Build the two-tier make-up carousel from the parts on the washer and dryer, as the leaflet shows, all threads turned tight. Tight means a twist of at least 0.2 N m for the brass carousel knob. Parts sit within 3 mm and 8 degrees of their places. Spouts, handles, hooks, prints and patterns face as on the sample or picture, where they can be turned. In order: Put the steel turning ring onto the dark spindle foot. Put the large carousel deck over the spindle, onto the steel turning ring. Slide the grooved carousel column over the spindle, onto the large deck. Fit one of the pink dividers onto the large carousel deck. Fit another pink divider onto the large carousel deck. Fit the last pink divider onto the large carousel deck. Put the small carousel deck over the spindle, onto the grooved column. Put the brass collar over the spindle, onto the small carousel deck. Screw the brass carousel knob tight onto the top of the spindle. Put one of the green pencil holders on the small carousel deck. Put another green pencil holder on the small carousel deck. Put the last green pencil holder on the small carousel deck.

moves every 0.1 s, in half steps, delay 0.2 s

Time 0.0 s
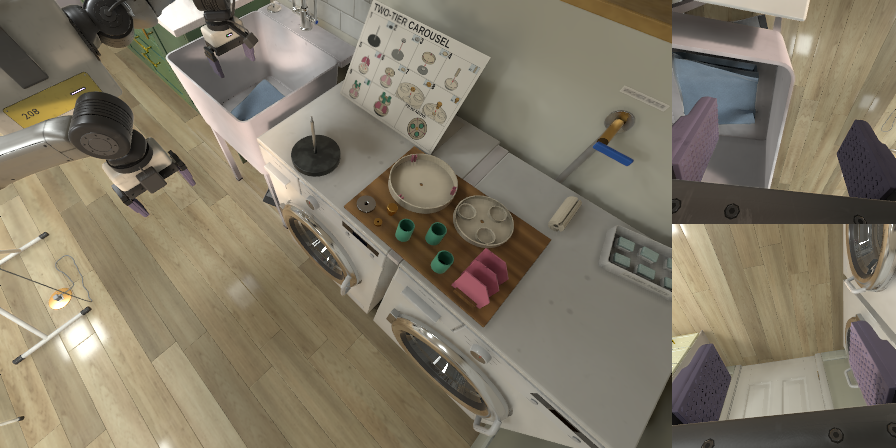C562 R413625337500600500573500569094e333593326 L427633450500600500427500431094e415598530

hold
R492504499502500502500 L500498498500502500500
R480508497506500504500 L500496496500506500500
R454518493511498511500 L503492492498514498500
R429528489517498515500 L503488486496522498500
R405538485520498522500e438516437 L503484482496530498500
R393542482524498524500e425504434 L504482478494536496500
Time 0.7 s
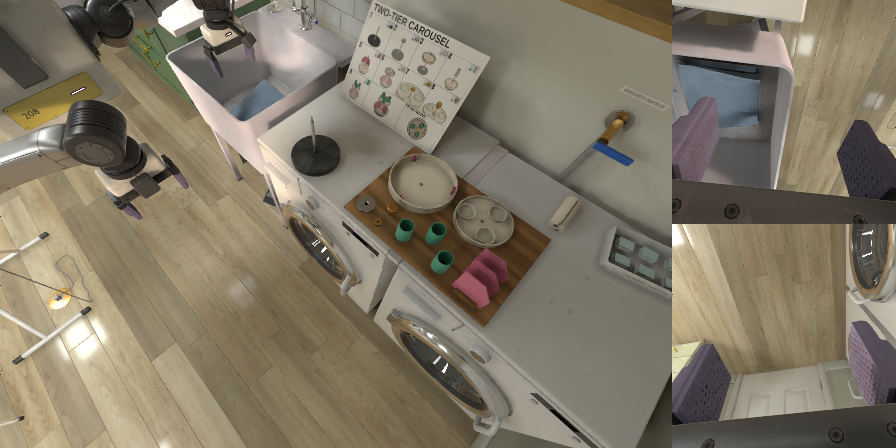C562 R404628336494600507572500569094e328597319 L427631449501600499421500438094e417600529

R387542482526498526500e420504438 L506482476494538496500
R387544484524498524479 L506480476494538498500
R387546482522496524500 L504480476494538498500
R389548482520496522500e423522454 L504480476494536498500
R391550482520498522500e423514460 L506480478494536498500
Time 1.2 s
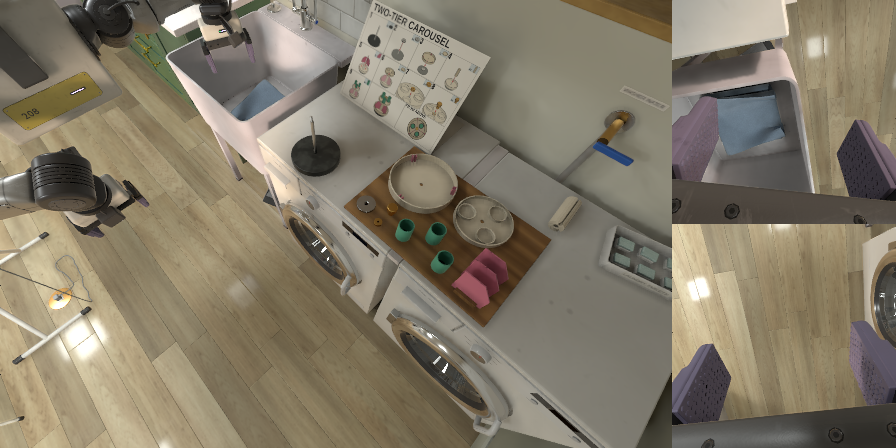C562 R376639331474593526571500571094e308601304 L429626443502600493406500467094e423611522

R391552482522498524500e426522465 L506480476494538498500e523522466
R393556482524498526500 L504480476494538500500e518510471
R399560485526496528500e439534478 L504480478494538500500e516506473
R411562485528496530500e455528485 L504480478494538500500e514498477
R425564488528496530500e473528492 L504480476494538500500e514496479
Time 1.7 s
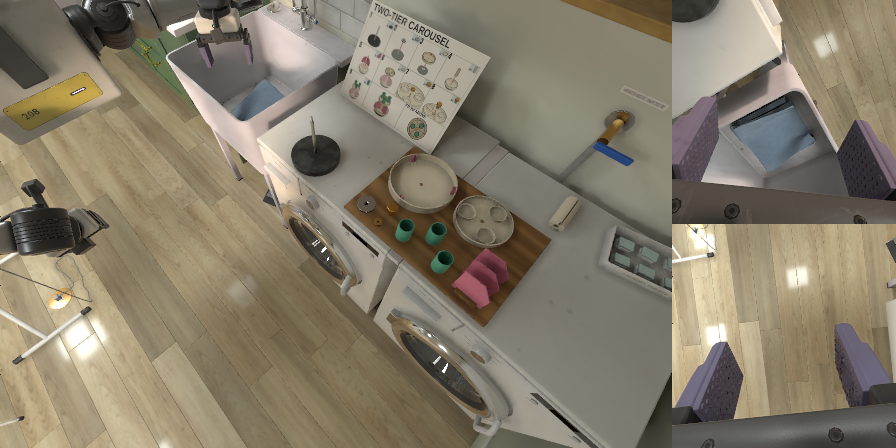C562 R349653327455579543569500572073e290608296 L430621437500599487400500500094e428616514

R444560492526498528500e492526497 L504480476494536502500e514496477
R462554497524498528500e512520503 L504480478494536502500e512494479
R480542499520498522500e522514508 L501480480494536502500e511494481
R492530499513498515500e523510508 L503482482494532502500e509492485
R498516500505498508500e518502505 L501486484496524502500e507490488
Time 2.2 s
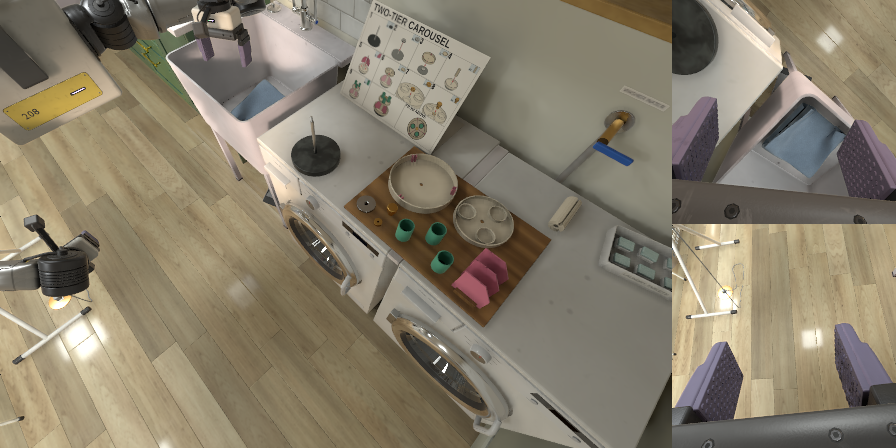C562 R336667325438554557567500574073e288613295 L430616432494598483405500533094e431615508

L501490488496516502500
R500500500500500500500 L500494494498510500500
hold
hold
hold
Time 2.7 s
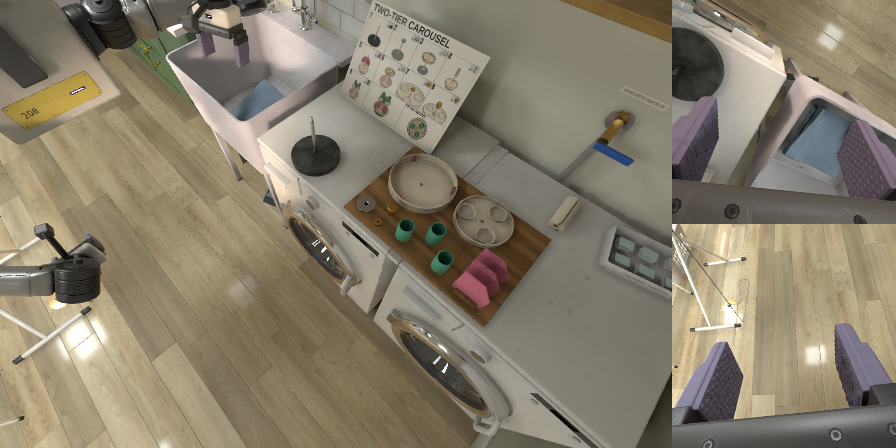C562 R335669325435550558567500574073e290614296 L431614429491598481411500546094e433614506

hold
B502500504
B505500510
B509500517
B513500523
B517500530
B521499537
